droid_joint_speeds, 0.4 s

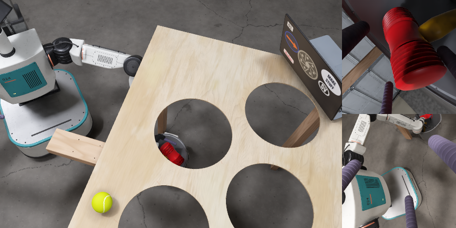R joints 143 53 82 98 130 94 -74, 441 -80 963, -4 75 -66, 97 17 14, 116. L joints 88 56 46 91 3 77 -6, 652 559 272, 47 65 -59, -65 -20 -74, 116. Torso joints 268. Camera 1261 193 1984, -42 25 -87, 47 88 3

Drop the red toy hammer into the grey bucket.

[0.00, 0.00, 0.00, 0.00, 0.00, 0.00, 0.00, 0.00, 0.35, 0.14, -0.11, 0.48, -0.07, 0.38, -0.19, 0.00, 0.000]
